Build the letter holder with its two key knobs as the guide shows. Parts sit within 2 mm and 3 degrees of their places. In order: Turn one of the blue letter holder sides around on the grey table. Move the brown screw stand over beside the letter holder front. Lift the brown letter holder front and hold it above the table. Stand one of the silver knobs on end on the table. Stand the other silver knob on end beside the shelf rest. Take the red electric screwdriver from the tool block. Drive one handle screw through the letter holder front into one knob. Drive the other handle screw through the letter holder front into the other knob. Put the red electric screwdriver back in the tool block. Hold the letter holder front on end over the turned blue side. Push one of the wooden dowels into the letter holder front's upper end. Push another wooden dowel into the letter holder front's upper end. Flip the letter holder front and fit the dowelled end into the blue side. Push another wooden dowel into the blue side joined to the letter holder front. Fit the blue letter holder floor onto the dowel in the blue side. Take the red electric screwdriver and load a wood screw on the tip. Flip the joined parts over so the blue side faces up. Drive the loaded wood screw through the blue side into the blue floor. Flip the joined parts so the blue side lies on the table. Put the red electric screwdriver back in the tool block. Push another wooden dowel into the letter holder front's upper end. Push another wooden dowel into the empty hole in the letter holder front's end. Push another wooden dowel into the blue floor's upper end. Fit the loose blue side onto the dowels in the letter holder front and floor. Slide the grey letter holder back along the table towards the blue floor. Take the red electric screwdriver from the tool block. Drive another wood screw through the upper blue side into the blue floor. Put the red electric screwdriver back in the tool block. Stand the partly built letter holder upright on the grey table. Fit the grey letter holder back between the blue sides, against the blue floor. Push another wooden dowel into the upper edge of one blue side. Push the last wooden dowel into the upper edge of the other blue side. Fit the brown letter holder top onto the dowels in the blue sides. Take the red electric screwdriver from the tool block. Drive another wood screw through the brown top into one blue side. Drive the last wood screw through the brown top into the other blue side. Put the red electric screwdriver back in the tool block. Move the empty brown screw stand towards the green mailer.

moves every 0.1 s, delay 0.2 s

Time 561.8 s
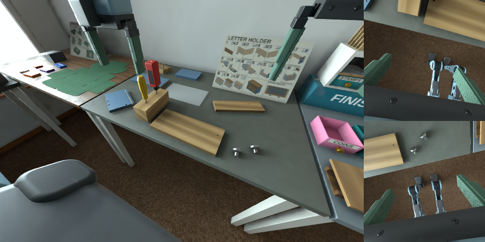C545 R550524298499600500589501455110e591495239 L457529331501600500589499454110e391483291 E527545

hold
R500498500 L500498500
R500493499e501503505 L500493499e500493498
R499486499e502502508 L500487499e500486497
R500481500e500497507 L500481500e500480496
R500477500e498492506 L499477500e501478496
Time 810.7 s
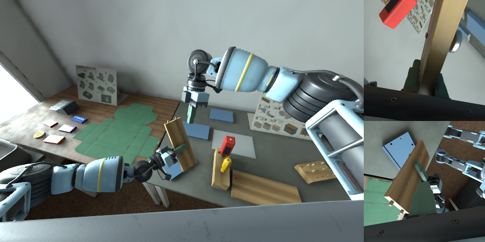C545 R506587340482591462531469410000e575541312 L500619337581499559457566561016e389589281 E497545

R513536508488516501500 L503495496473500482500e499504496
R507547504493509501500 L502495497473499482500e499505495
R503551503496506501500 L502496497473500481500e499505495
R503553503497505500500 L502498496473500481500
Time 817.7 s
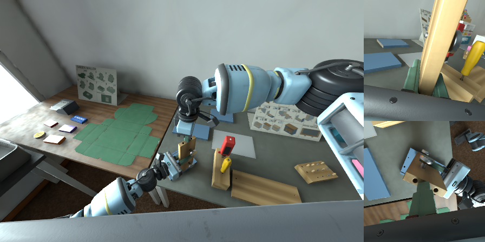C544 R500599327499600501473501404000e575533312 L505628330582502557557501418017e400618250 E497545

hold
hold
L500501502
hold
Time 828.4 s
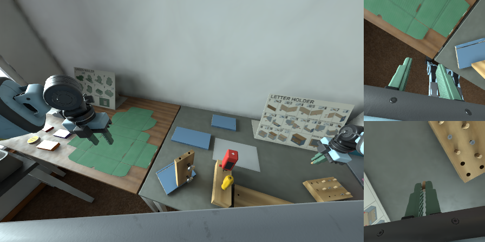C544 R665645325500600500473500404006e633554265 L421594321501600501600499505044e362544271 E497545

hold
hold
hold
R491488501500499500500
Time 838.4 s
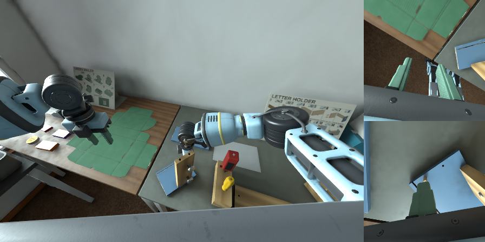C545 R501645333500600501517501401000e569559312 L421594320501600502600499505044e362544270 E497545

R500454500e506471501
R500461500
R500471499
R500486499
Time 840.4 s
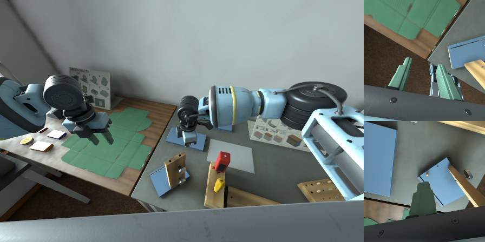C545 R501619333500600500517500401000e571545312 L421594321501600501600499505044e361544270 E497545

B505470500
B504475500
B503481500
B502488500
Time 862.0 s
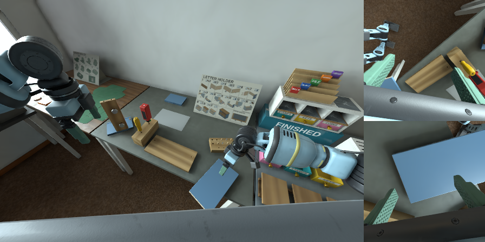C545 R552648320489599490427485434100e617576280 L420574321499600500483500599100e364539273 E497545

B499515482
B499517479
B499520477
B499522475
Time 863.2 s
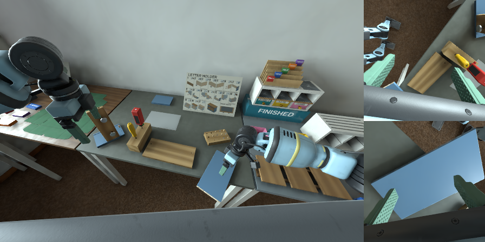C545 R552648320489599490427485434100e617576280 L420574321499600500483500599100e364540273 E497545

B500537457
R500500500 B499538456
B499539456
B499539455
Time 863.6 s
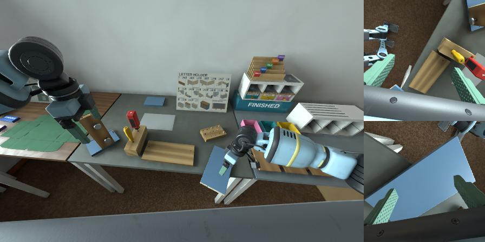C545 R552648320489599490427485434100e616576278 L420574321499600500483500599100e363540275 E497545

B499539454
B499540453
B499540454
B499540454
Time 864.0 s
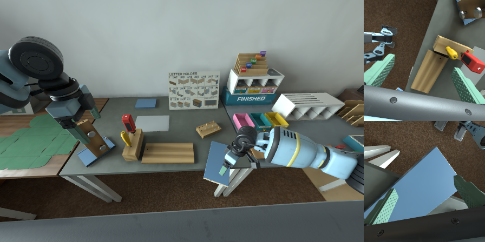C545 R552648320489599490427485434100e617576280 L420574321499600500483500599100e364540273 E497545

B499540454
B499540454
B499539455
B499538456
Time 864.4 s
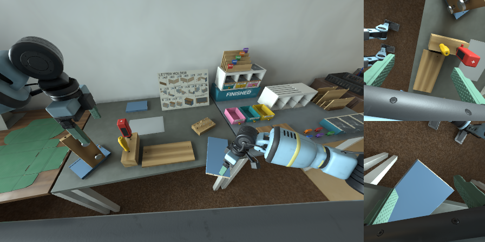C545 R552648320489599490427485434100e616576278 L420574321499600500483500599100e363540275 E497545

B499537456
B499536457
B499535459
B499534461
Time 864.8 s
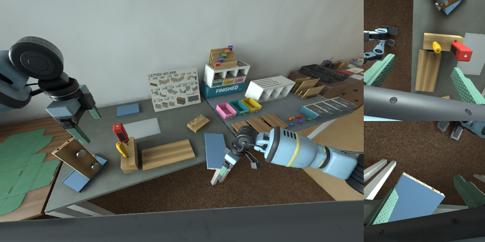C545 R552648320489599490427485434100e617576278 L420575321499600500483500599100e363540275 E497545

B499533462
B499531464
B499529466
B499527469
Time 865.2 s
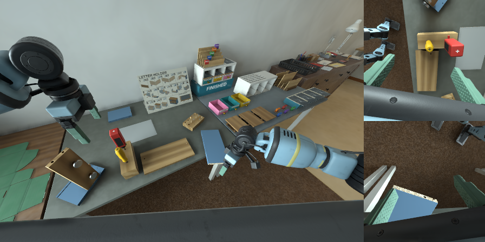C545 R552648320489599490427485434100e617576279 L420575321499600500483500599100e363540274 E497545

B499526471
B499524473
B499521475
B500519478
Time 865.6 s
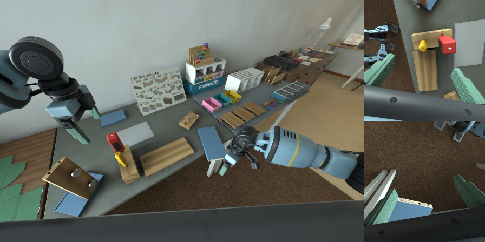C545 R552648320489599490427485434100e617576279 L420575321499600500483500599100e363540274 E497545

B500517481
B499514484
B499511486
B499509489
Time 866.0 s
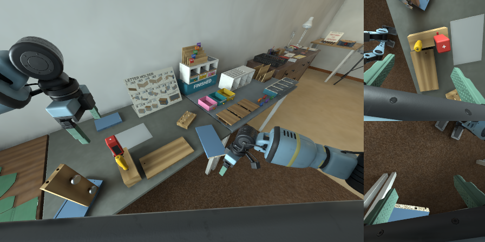C545 R552648320489599490427485434100e617576280 L420575321499600500483500599100e364540273 E497545

B500507492
B500504495
hold
hold
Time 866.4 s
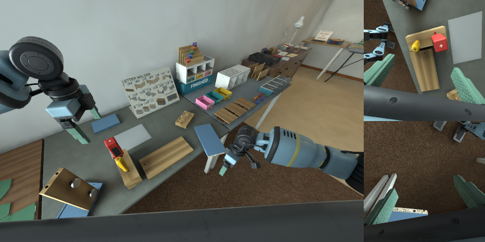C545 R552648320489599490427485434100e618576280 L420575321499600500483500599100e364540273 E497545

hold
R497501502502507506500
R494503504504514513500
R492504505505519519500
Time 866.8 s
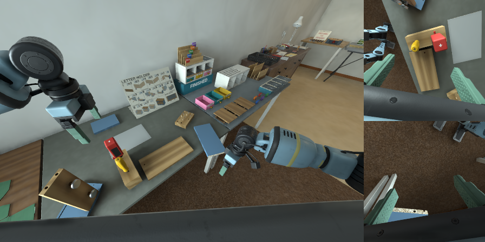C545 R552648320489599490427485434100e617576280 L420574321499600500483500599100e364540273 E497545

R492503506506522522496
R492502507507523523500
R492502508507523523460
R492502508507524523460
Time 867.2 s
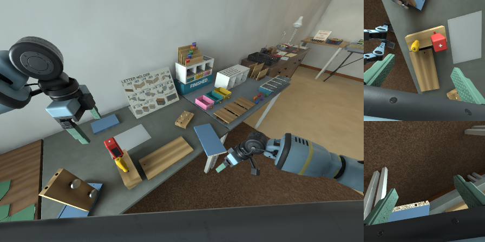C545 R549649322464593503417469453100e624577271 L420575321499600500483500599100e364540273 E497545

R493502509507524523464
R494501509507524523500
R495501509507523522500
R496500508506520520500
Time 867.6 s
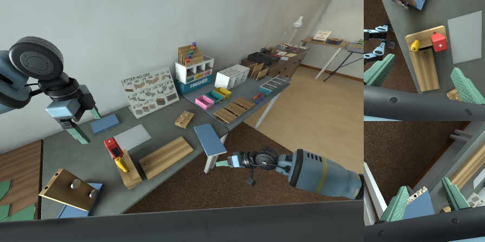C545 R546650325440575529420444478053e629578260 L420575321499600500483500599100e364540273 E497545

R496500506505517517500
R497500505505516516500
R498501506505517516500
R500501507506519518500
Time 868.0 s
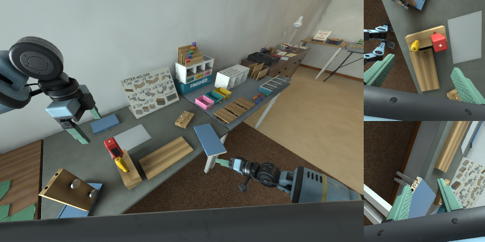C545 R544650329434552554435424495046e628587250 L420575321499600500483500599100e364540273 E497545

R500501507506521520500
R501501507506523521500
R501501507506524522500
R501502506507524523500e443535467
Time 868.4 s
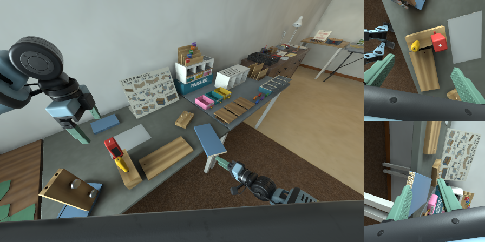C545 R543650332443526578462408503046e611609227 L420575321499600500483500599100e364540273 E497545

R500501506506522520500e447528477
R500501504505518517500e457519486
R501501503503512511500
R500500502502505505500
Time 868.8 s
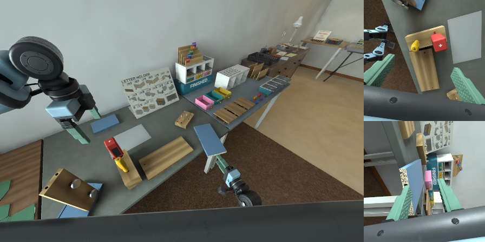C545 R544650334464506593490401502046e594619218 L420575321499600500483500599100e364540273 E497545

hold
R499500500500500500500
hold
hold
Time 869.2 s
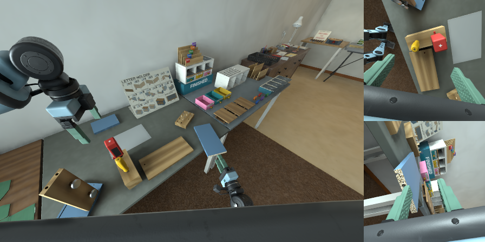C545 R544651335474499597501400499046e587622217 L420575321499600500483500599100e364540273 E497545

hold
hold
R500499501
hold
hold
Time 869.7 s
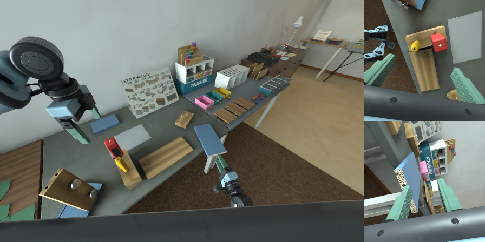C545 R544651335474500597501400500046e587622217 L420575321499600500483500599100e364540273 E497545

hold
R500510506
R499520512
R498525518500499499500
R497526521
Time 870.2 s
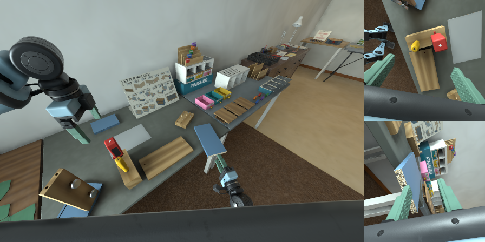C545 R544653337475499597501400500046e587623221 L420575321499600500483500599100e364540273 E497545

R496518524
R494509526499500500500
R492502527
R492501526e487503522
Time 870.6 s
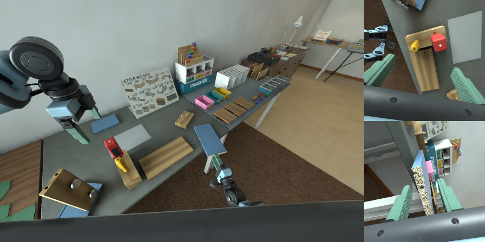C545 R543662345474499596500400499046e586624232 L420575321499600500483500599100e364540273 E497545

R493500524e487502520
R495500520
R496499512
hold
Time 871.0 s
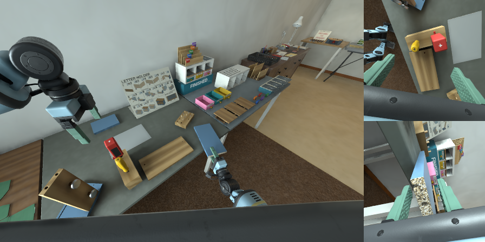C545 R540663356474500596500400500046e581625242 L420575321499600500483500599100e364540273 E497545

R500500500
hold
hold
hold
R500500500500500500460
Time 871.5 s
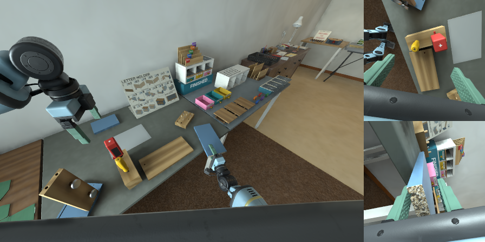C545 R539663359474500597500400500046e580625245 L420575321499600500483500599100e364540273 E497545

R500500500500500500460
R500500500500500500460
R500500500500500500470
hold
hold
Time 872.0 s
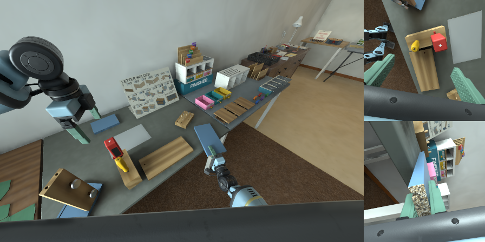C545 R539663359474500597500400500016e580625245 L420575321499600500483500599100e364540273 E497545

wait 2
R501486500
R504473500
R513462501
R522459501
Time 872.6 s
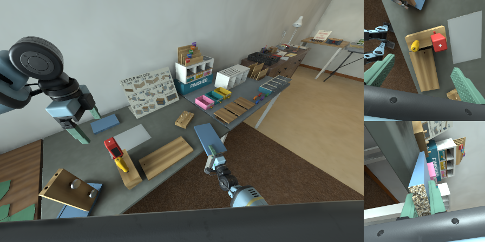C545 R539659359474502596500400502016e580625243 L420575321499600500483500599100e364540272 E497545

R530458502
R532461502
R528467501
R520474501
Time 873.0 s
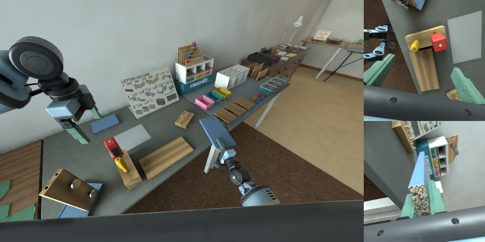C545 R551640360474502596500400502016e587623235 L420575321499600500483500599100e364540273 E497545

R511486500
hold
R500499500
R500498501502500500500
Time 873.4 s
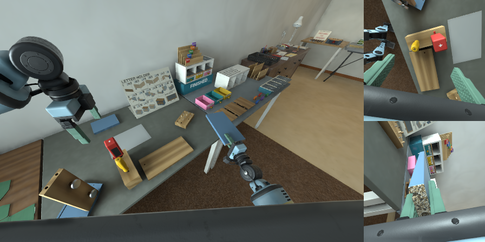C545 R557634360474501596500400501016e590622233 L420575321499600500483500599100e364540273 E497545

hold
R500499500
hold
hold
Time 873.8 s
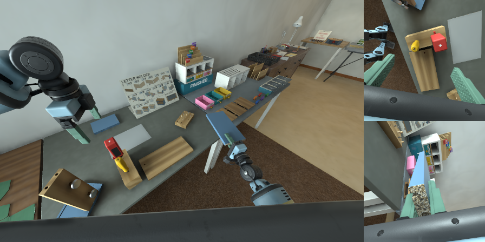C545 R557634360474500596500400500016e591622234 L420575321499600500483500599100e364540273 E497545

R499499499
hold
R500499499502500500500
R500499500
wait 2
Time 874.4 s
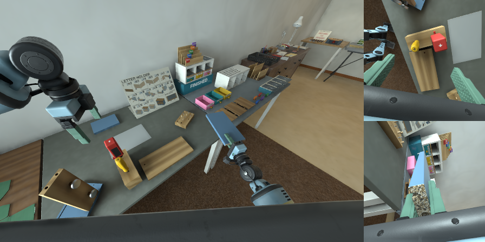C545 R557634360474500596500400500016e591622234 L420575321499600500483500599100e364540273 E497545

B500500502
B500500509
B501500519
B502500529
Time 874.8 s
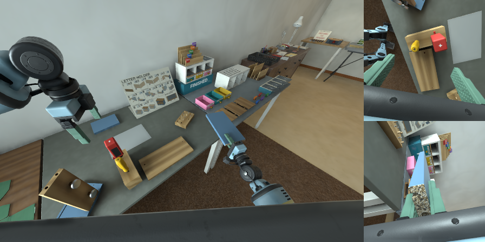C545 R557634360474500596500400500016e591622234 L420575321499600500483500599100e364540273 E497545

B502500539
B502499548
B502499556
R500499499 B503499563
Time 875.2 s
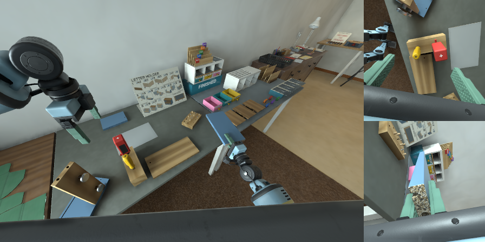C545 R557634360474500596500400500016e591622234 L420575321499600500483500599100e364539272 E497545

B503499569
B503499573
B503500576
B504500579
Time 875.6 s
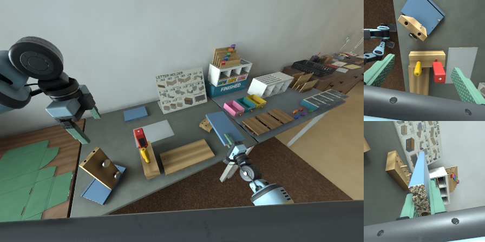C545 R557634360474500596500400500016e591622234 L420575321499600500483500599100e364540272 E497545

B504499580
B504499580
B503499578
B503499575
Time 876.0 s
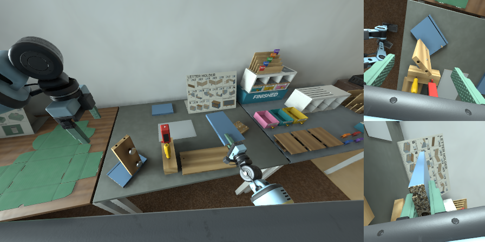C545 R557634360474500596500400500016e592622234 L420575321499600500483500599100e364540272 E497545

B503499570
B503499565
B503499558
R500498500501500499500 B502500551
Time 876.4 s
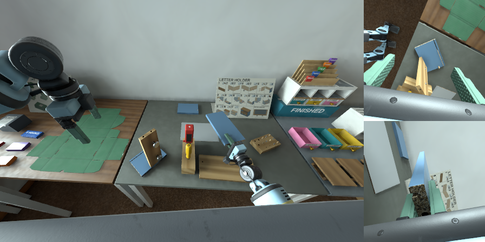C545 R557634360474500596500400500016e591622234 L420575321499600500483500599100e364540273 E497545

B502500542
B502500533
R500499499 B501499524
B500499514
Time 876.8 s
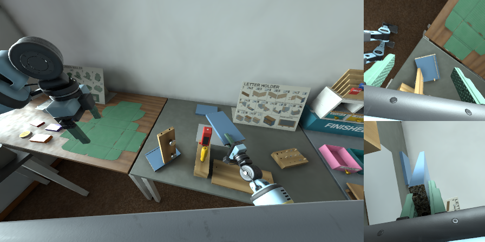C545 R557634360474500596499400500016e591622235 L420575321499600500483500599100e364540271 E497545

hold
hold
R499499500501500501500
hold
